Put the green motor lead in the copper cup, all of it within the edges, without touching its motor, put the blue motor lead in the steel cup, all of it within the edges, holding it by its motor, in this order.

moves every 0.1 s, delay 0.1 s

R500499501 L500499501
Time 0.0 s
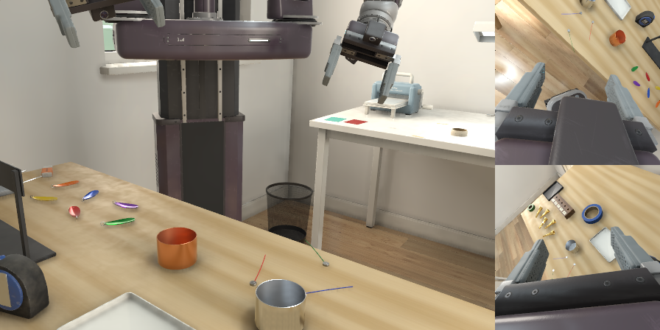C517 R464498388546551428411524460094e438409465 L550525452468572438405472517094e564414493

R500501501 L500501501
R499507501e500508500 L499507501e500508500
R499514501e500515501 L499514501e499515501
R500520501e500521500 L500520501e500521500
R500524501e500524497 L500525501e503525498
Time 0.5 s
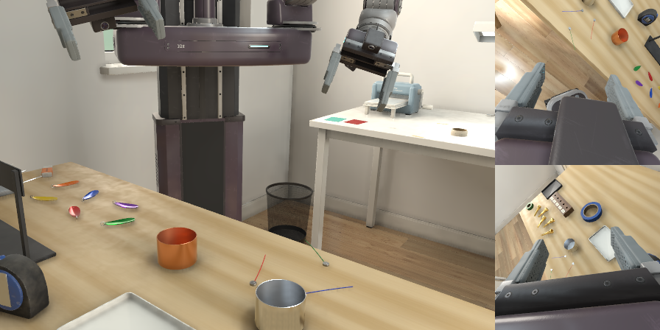C517 R464503388546551428411524460094e438413465 L550529453468572438405472517094e564418493

R500527501e500526496 L500527501e503527497
R499524501e500524499 L499524501e501525499
R499520501e500522501 L499520501e499521501
R499520501e500522501 L499520501e499521501
R500521501e500522501 L500521501e500522500
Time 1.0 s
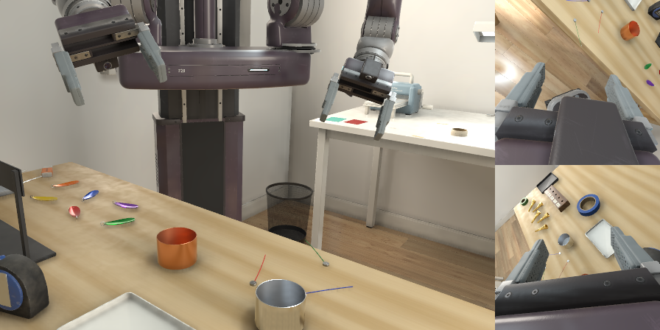C517 R464516388546551428411524460094e438425464 L550543453468572438405472517094e565431492

R500522501e500523500 L500522501e500523500
R500522501e500522500 L500522501e500523500
R499519501e500521501 L500519501e499520501
R499514501e500517504 L499514501e496515503
R500506501e500510504 L499507501e497508503
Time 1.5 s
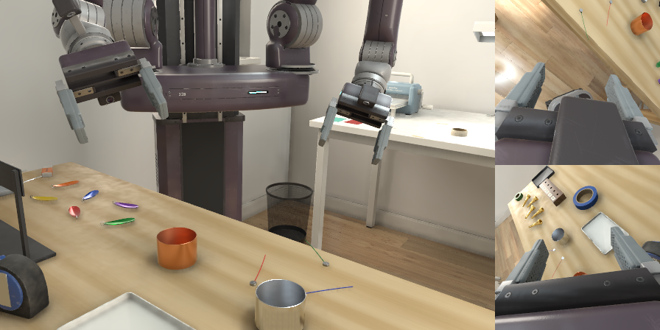C517 R464528388546551428411524460094e438437464 L550554453468572438405472517094e565443492

R500501502
hold
hold
hold
R481500498500505500500 L494501488506498496489
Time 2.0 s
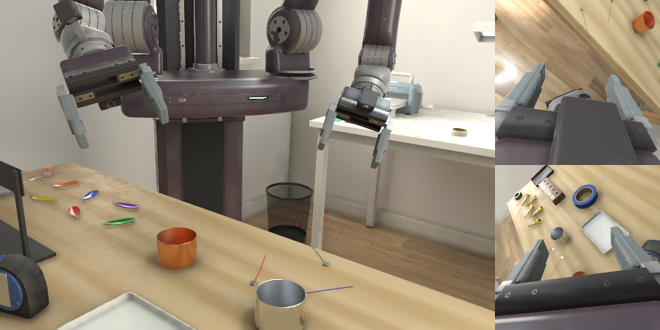C517 R464529388546551428411524460094e438440466 L550555453468572438405472517094e564445493

R462499495500510500500 L488502476511495493477
R452500495500512500500 L483502470513493491500
R455500496500511500500 L482502470513493490490
R473499499500507500500 L483502472511493490500
R491499500 L484503472510492490491
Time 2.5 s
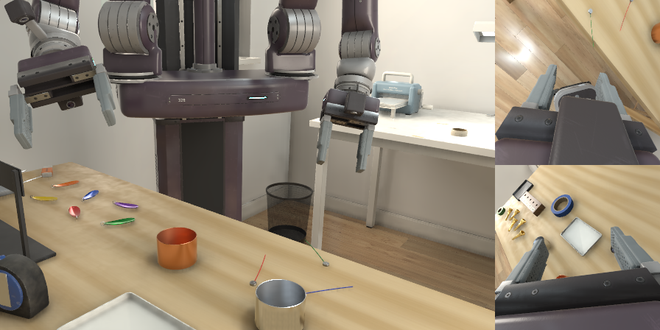C517 R445529386534551421406524476094e432440466 L542557437487588454401485500061e543440484

R499499501 L484505473509491490500
L483507475509491490494
L480512476509490493500
L479518479510490496500
L482523482511491500500
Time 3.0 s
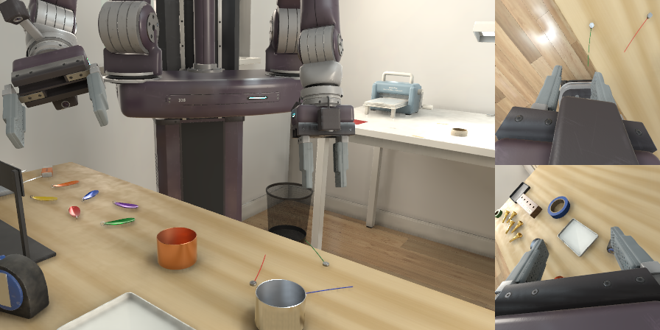C517 R444529386533552421406524476094e432440466 L534562424506595469401500483046e531446479

L485525485510492504500
L492517492505495504500
L498506498501499502497
hold
hold
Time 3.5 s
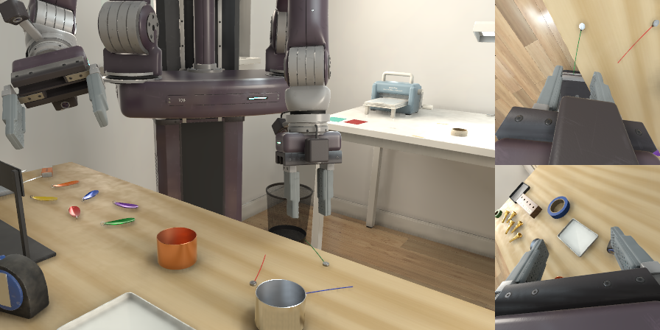C517 R445529385533552421406524476094e432440466 L528571419504598481403499474043e526456468

hold
hold
hold
hold
R501498502 L501498502
R501498502 L501498503
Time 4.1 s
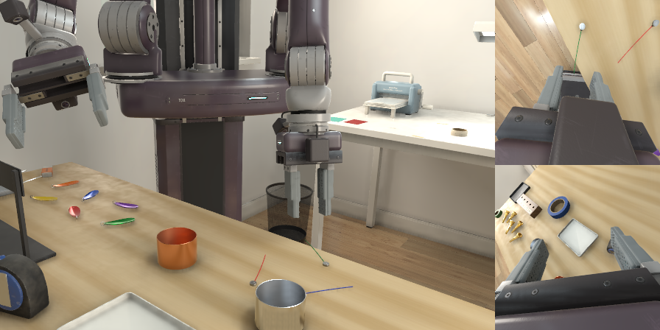C517 R445529385533552421406524476094e432440466 L528571419504598481403499475043e527456468

L501499502
hold
hold
hold
L502509499506499501485
L503518496512498502474
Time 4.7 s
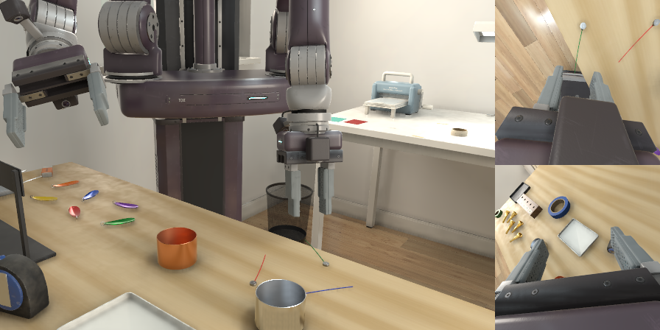C517 R445529386533552421406524476094e432440467 L529571419504598481403499475043e527455469

L502522495513498503500
L502520496510498503500
L502516499506499501500
L501512501
L500509501500500500500
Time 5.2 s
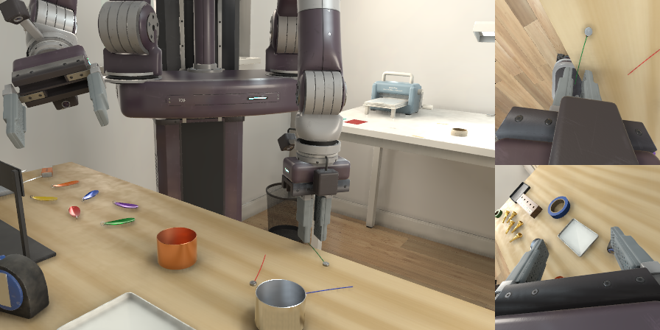C517 R445529385533552421406524476094e432440467 L530582417500600500404500471017e529468459

L500507501
hold
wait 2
L501499501
hold
L500499501500500500497
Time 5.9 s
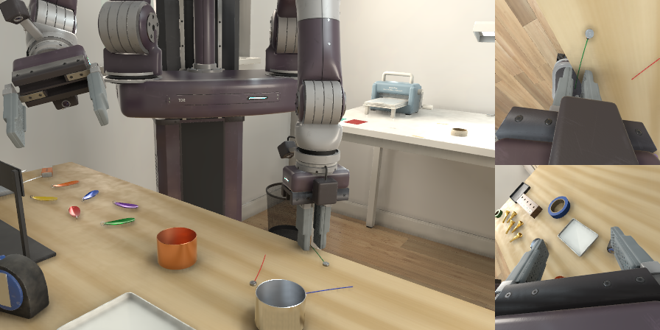C517 R445529386533552421406524476094e432440466 L530584417500600500404500471017e529470458

hold
hold
L501499501499500500497
hold
L500499501500500500497
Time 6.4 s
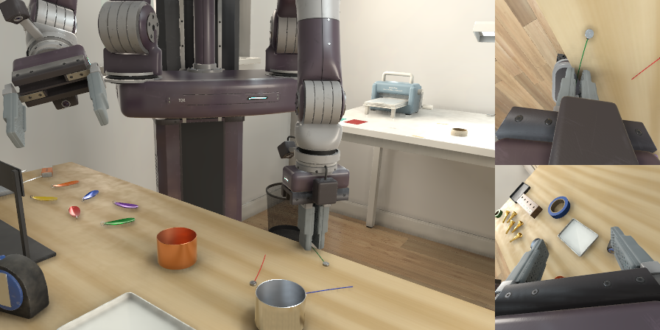C517 R445529386533552421406524476094e432440467 L530584417500600500404500472011e529470458

hold
L500499501500500500497
hold
hold
hold
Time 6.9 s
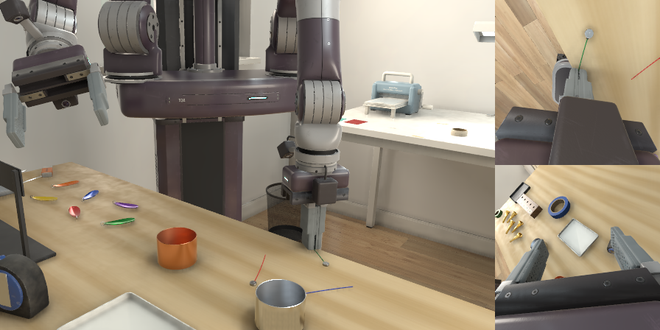C517 R445529386533552421406524476094e432440467 L530584417500600500404500471001e529470458

hold
hold
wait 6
L500489500497500500500
L499478498493500499500
L497469495488499499500
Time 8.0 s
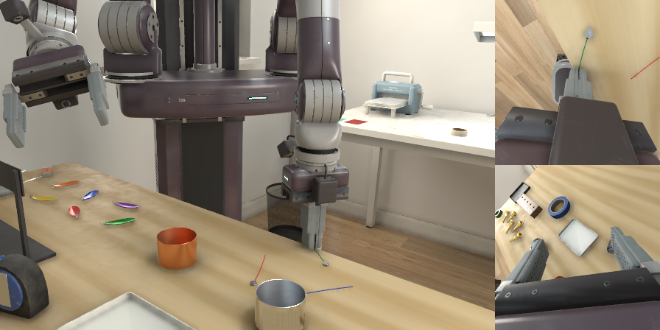C517 R445529385533552421406524476094e432440467 L530581416501600497404500471001e528465461

L494466494485499499500
L490466492482500499500
L482469492481500501500
L469474493482500504500
L458480495485500507500
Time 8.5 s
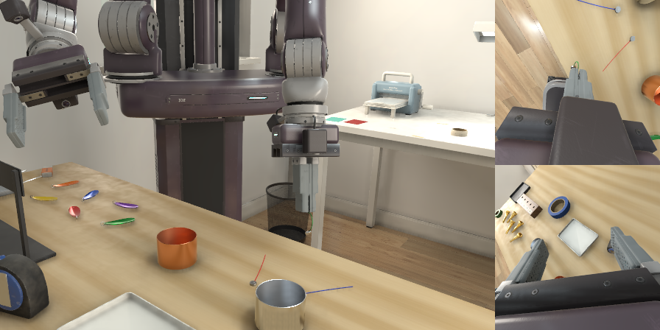C517 R445529386533552421406524476094e432440466 L525565412502595469404493472001e525453471

L450486496487501509500
L448492498490501510500
L448496499493501509500
L450497500497501507500
L452497500501501505500
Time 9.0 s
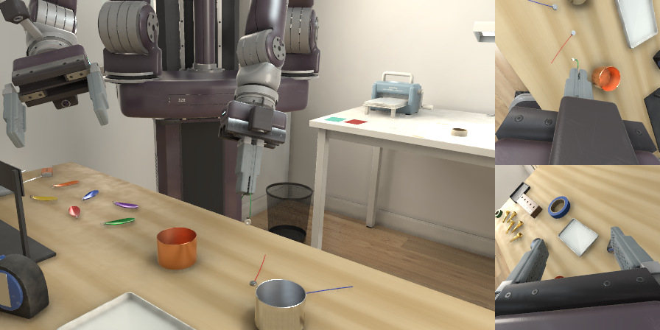C517 R445529386533552421406524476094e432440466 L500559409490586449406475475001e517457483

L456498500505500503500
L461499499507500501500
L467499500508500499500
Re500500501 L480499501506501500500e486498488
L493499502
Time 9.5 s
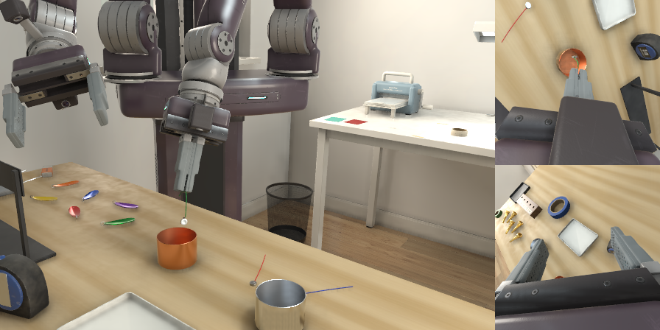C517 R445529385533552421406524476094e432440466 L478558407487589457407474473001e506459479

hold
L501500501500500500500
L501499501
hold
hold
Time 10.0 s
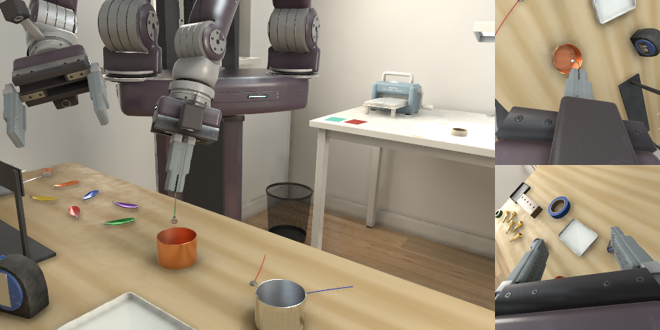C517 R445529386533552421406524476094e432440467 L476558408486590459407474473001e505458478

hold
hold
R501499502
hold
hold
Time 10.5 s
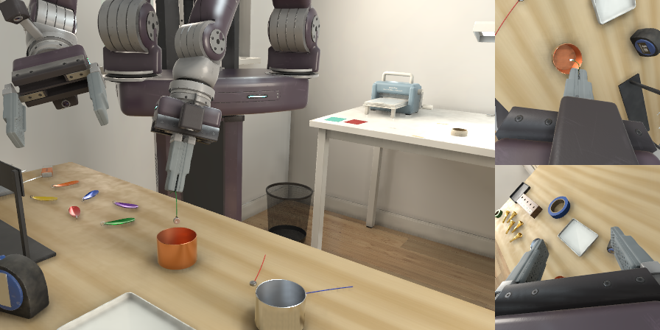C517 R445529386533552421406524476094e432440467 L476558408486590459407474473001e505458478

hold
hold
hold
hold
hold
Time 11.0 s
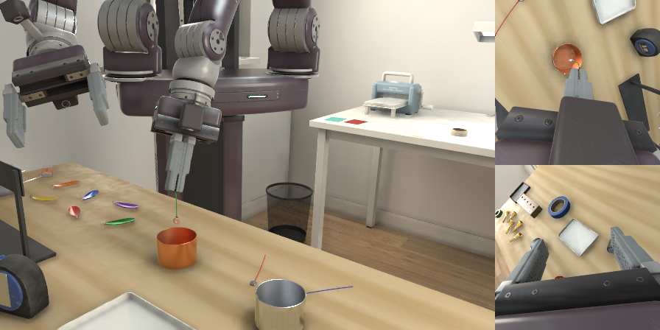C517 R445529386533552421406524476094e432440467 L476558408486590459407474473001e505458478

hold
hold
hold
hold
hold
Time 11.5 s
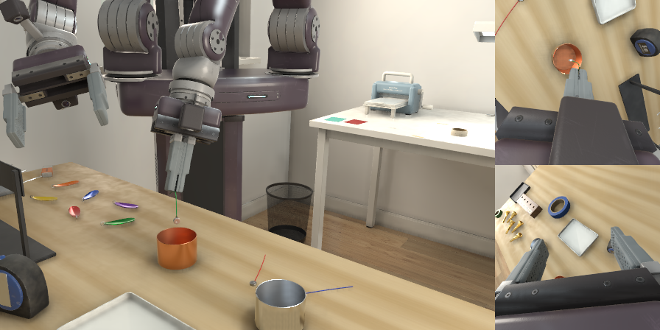C517 R445529386533552421406524476094e432440467 L476558408486590459407474473001e505458478

hold
hold
hold
hold
hold
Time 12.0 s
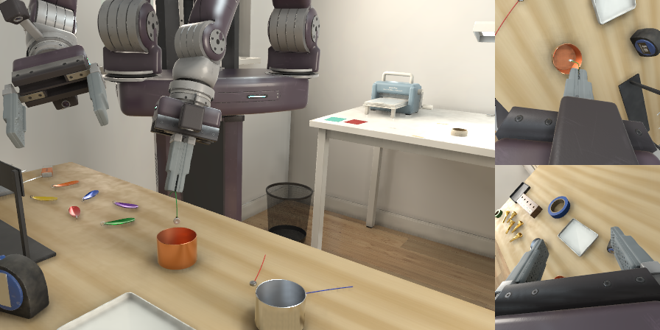C517 R445529386533552421406524476094e432440467 L476558408486590459407474473001e505458478

hold
hold
hold
hold
hold
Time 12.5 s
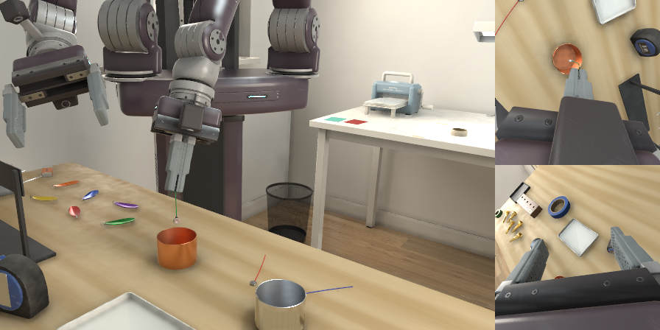C517 R445529386533552421406524476094e432440467 L476558408486590459407474473001e505458478

hold
hold
hold
hold
hold
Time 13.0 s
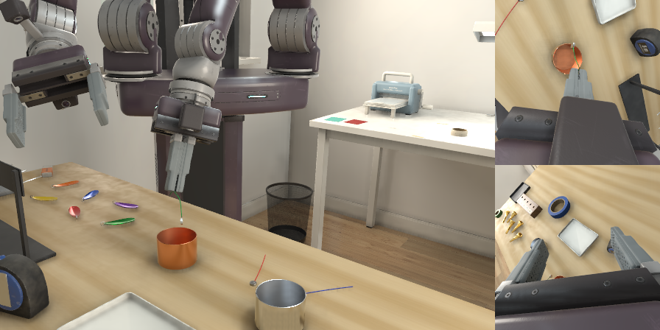C517 R445529386533552421406524476094e432440467 L476558408486590459407474473001e505458478

hold
hold
hold
hold
hold
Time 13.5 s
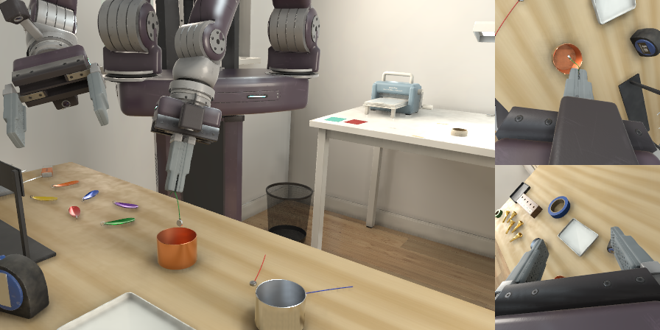C517 R445529386533552421406524476094e432440467 L476558408486590459407474473001e505458478

hold
hold
L501510499507500497500
L502521498514500494500
L502525497517500493500
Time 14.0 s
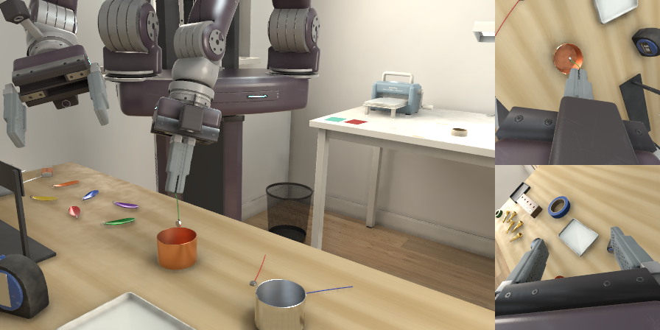C517 R445529386533551421406524476094e432440467 L476561407489593466407479471001e503462473

L502523495517500494500
L503520492516500495500
L504516491515500496500
L504516494510500497500
L502517498504500499500
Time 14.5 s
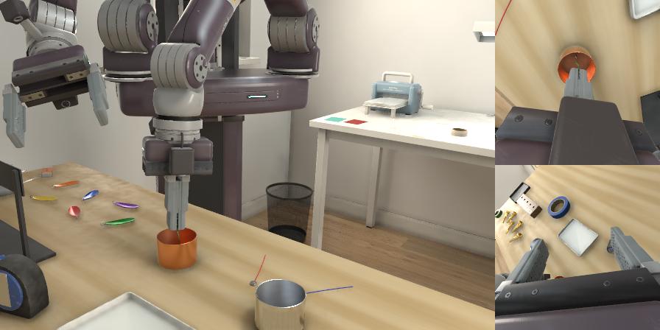C517 R445529386533552421406524476094e432440467 L477572403498600495405497468001e500479460

L501516500
L500513500
L500507501
L500502501
hold
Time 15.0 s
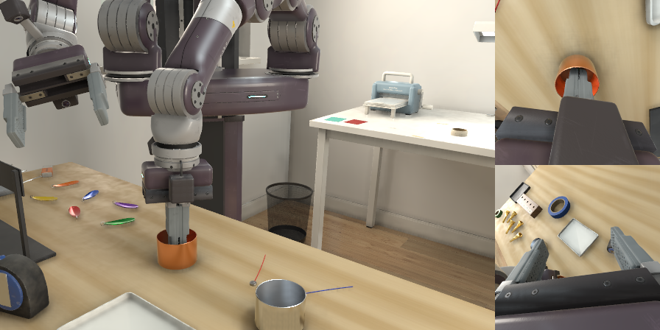C517 R445529386533552421406524476094e432440467 L477579403499600497405498468001e500484459

hold
hold
L501499501500500500513
hold
hold
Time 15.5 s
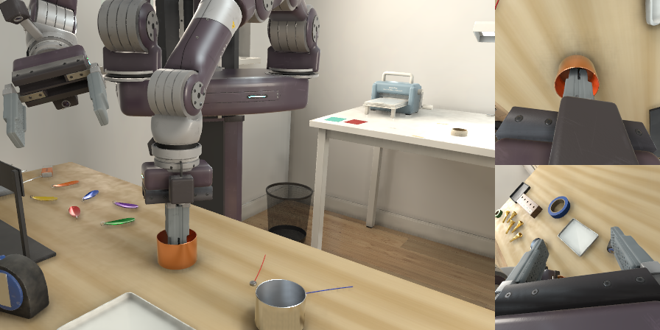C517 R445529386533552421406524476094e432440467 L477579403499600497405498468013e500484459

hold
L500496501
L500488503
L500479504
L501474504499500500500
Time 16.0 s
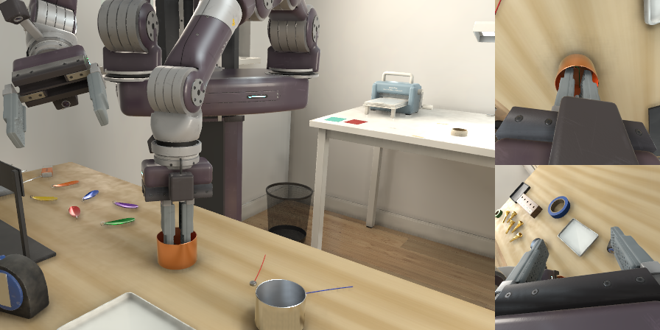C517 R445529386533552421406524476094e432440467 L477577403499600497405498468014e500483459

L501471503497500501500
L501470502494500503500
L501474502493500503500
L501485502
hold
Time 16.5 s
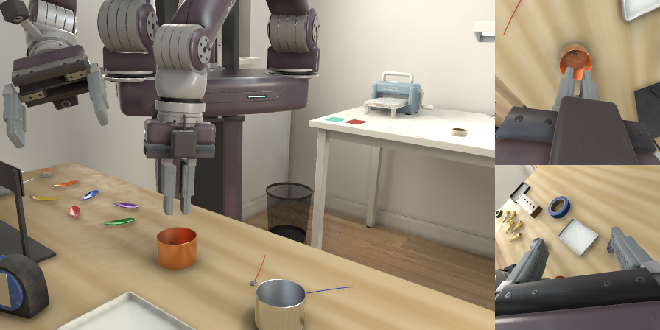C517 R445529386533552421406524476094e432440467 L477563404496599489406492468014e502469465

hold
hold
hold
hold
hold
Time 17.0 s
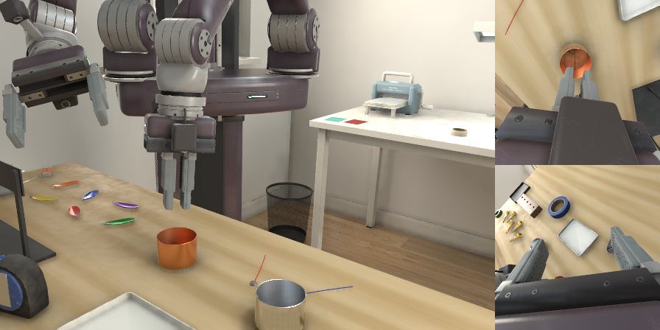C517 R445529386533552421406524476094e432440467 L477562404496599488406492468014e502468465

hold
hold
hold
hold
hold
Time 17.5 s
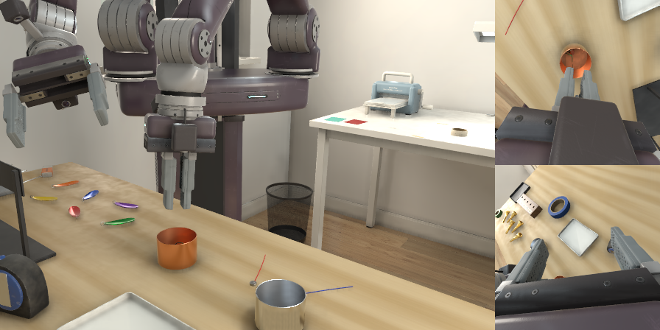C517 R445529386533552421406524476094e432440467 L477562404496599489406492468014e502468465

hold
hold
hold
hold
hold
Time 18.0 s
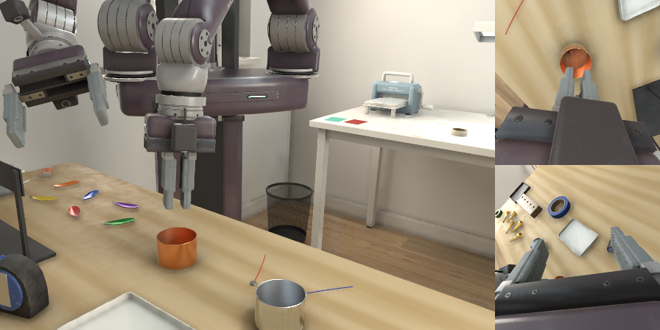C517 R445529386533552421406524476094e432440467 L477562404496599489406492468014e502468465

hold
hold
hold
hold
hold
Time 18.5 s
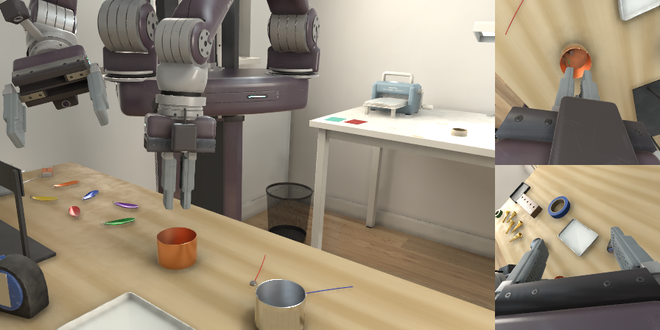C517 R445529386533552421406524476094e432440467 L477562404496599489406492468014e502468465

hold
hold
hold
hold
hold
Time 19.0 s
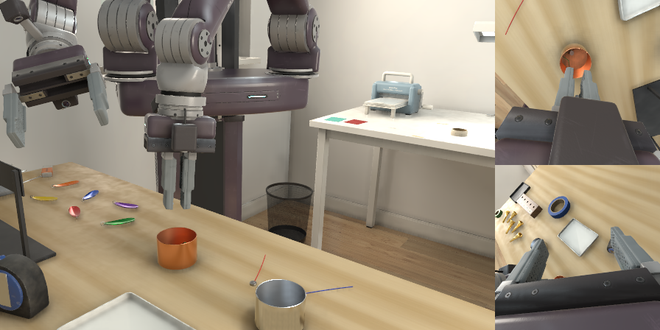C517 R445529386533552421406524476094e432440467 L477562404496599489406492468014e502468465

L501499501499499501503
L504497499495495504500
L508495496491490507505
L511494495489487508500
L511495494489487509503
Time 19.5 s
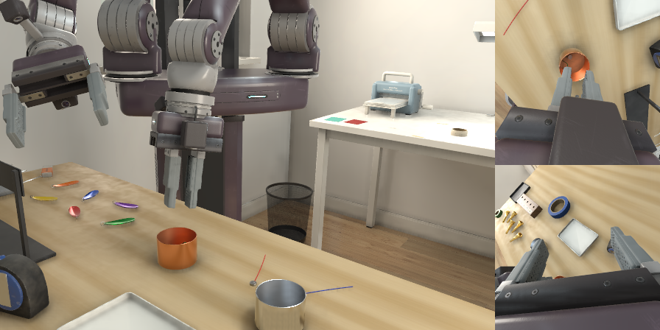C517 R445529386533552421406524476094e432440467 L479561402491597479410483460020e504465467

L511495494490487510500
L512495494491486510504
L513495493492486509500
L514495493493486509503
L516496493494485510500
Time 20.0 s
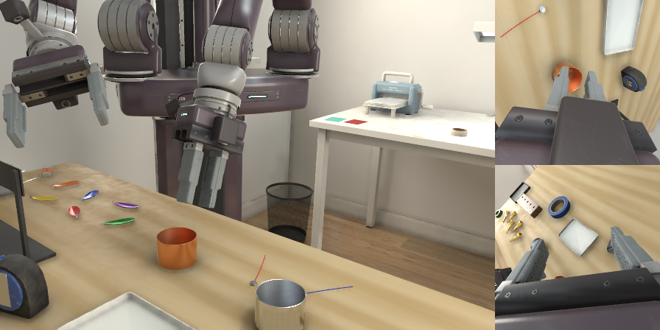C517 R445529386533552421406524476094e432440467 L486559398483590459428460444030e510461471

L516496492495485510503
L517496492496485510500
L518497492497484509503
L520498492499483508500
L520498492501483508500
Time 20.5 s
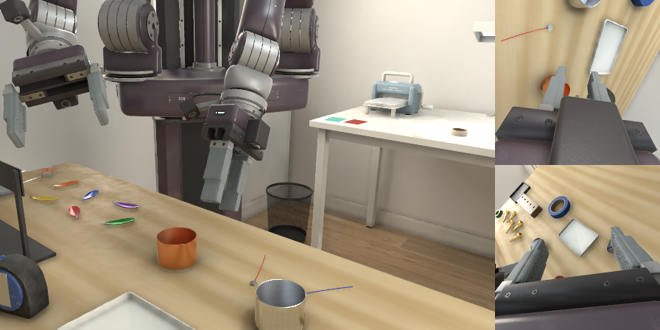C517 R445529386533552421406524476094e432440467 L495558394482583447455445430036e516463475

L521499492502483507500
L521500492503483507504
L521501492505484507500
L520502493505484508500
L519503494506485509500
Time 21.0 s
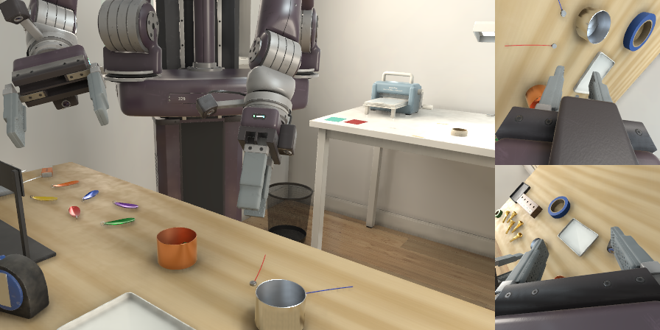C517 R445529386533552421406524476094e432440467 L506558389487584447487446417040e519461469

L518504495506486510503
L517505496507486511500
L517505496508487511500
L515506497509488511500
L514507497509489511500
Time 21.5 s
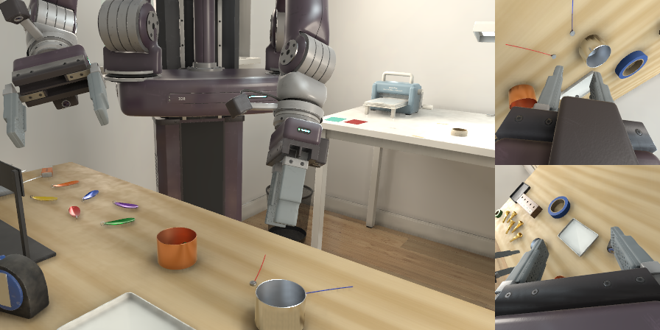C517 R445529386533552421406524476094e432440467 L515561386483588455520458411043e525463464

L513507497509489511500
L513507498510490512500
L512508499510491512500
L511508499510492511500
L507504500506495507500
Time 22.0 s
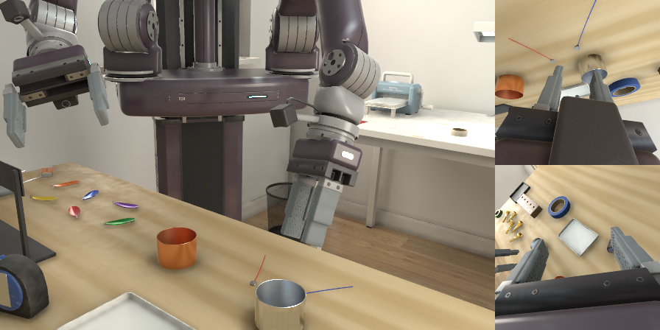C517 R445529386533552421406524476094e432440467 L521566385471590467544482412043e533469458

L502500501502498503500
L500499501
hold
L499501500500500500481
L493507494504501503500
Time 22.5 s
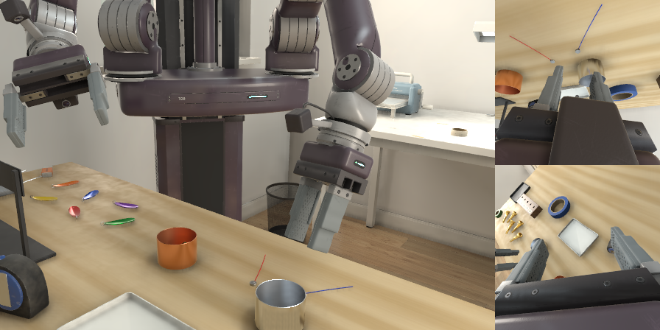C517 R445529386533552421406524476094e432440467 L522567384468590469547487413042e535472457

L487515489509503505490
L489521491508503504500
L493524496504501503500
L497521499501500502500
L499519501
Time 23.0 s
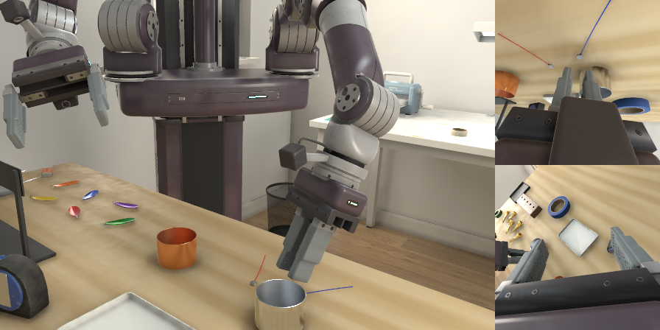C517 R445529386533552421406524476094e432440467 L518577380461590481545500411019e535486451

L501514501
L501510501
L500505500
L500501501
hold
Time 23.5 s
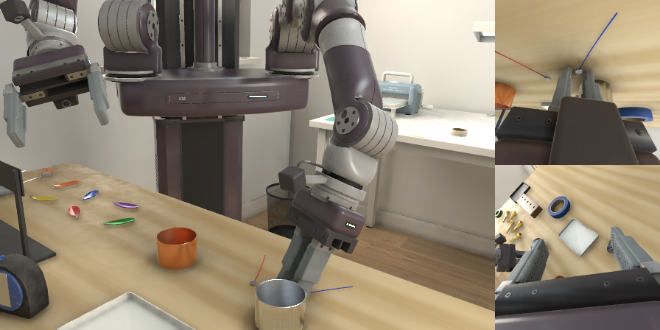C517 R445529386533551421406524476094e432440467 L518582380461590480545500411019e535493450

hold
L499500500
L498499499
hold
L499499500500500500481
hold
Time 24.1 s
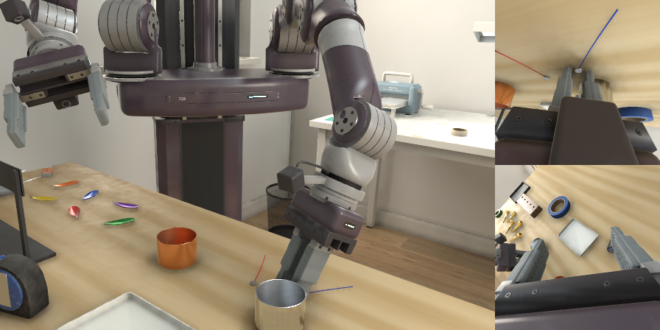C517 R445529386533552421406524476094e432440467 L517582380461590480545500411019e535493450

hold
hold
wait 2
L501489502
L502477502499500500500
L502468502498499499500
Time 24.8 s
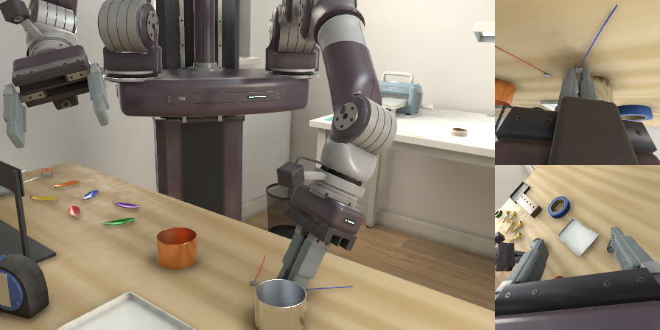C517 R445529386533552421406524476094e432440467 L517578380461590480545499411008e535489450

L500465501497497498500
L497467498494494496500
L495470495491490495500
L492475491489488496500
L488479486489487498500
